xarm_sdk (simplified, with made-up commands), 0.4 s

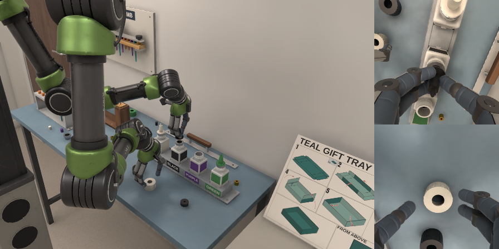R 334 -87 48, 0 0 -100, -100 3 0, 56, tips 0 -37 146, 12 37 147, -12 36 147. L 494 -80 168, -1 1 -100, 99 16 0, 6, tips 0 12 145, 12 -10 146, -12 -12 147. Base. Camera -260 -781 804, 65 57 -50, 67 -74 3
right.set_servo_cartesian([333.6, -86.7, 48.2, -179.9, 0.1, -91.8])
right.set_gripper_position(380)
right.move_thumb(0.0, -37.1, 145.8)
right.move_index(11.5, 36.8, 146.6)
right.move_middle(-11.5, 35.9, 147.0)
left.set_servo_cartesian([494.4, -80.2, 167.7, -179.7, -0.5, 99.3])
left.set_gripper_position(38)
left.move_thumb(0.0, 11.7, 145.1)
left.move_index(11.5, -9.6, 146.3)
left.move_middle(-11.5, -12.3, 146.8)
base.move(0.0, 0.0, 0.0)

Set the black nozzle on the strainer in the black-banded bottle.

right.set_servo_cartesian([333.1, -85.9, 48.5, -179.9, 0.0, -91.8])
right.set_gripper_position(384)
right.move_thumb(0.0, -37.4, 145.8)
right.move_index(11.5, 36.9, 146.4)
right.move_middle(-11.5, 36.2, 147.0)
left.set_servo_cartesian([495.9, -81.3, 162.2, -180.0, -0.1, 99.0])
left.set_gripper_position(0)
left.move_thumb(0.0, 6.0, 142.5)
left.move_index(11.5, -5.0, 144.5)
left.move_middle(-11.5, -6.2, 144.8)
base.move(0.0, 0.1, 0.0)
